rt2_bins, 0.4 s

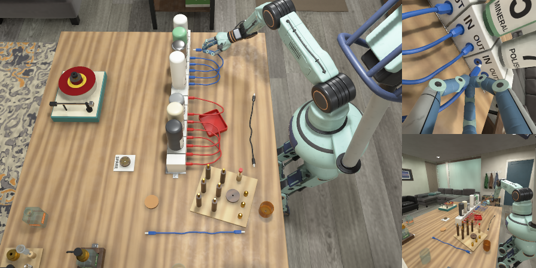R 453 -507 62, 84 0 -54, 28 -86 42, 0, tips 0 -6 145, 3 5 143, -8 7 145. Base. Camera 462 810 1469, 1 -50 -87, -100 0 0

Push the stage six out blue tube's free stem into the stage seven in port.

0 130 128 119 128 128 128 255 128 128 128 128 128 128 128 128 128 128 128 128
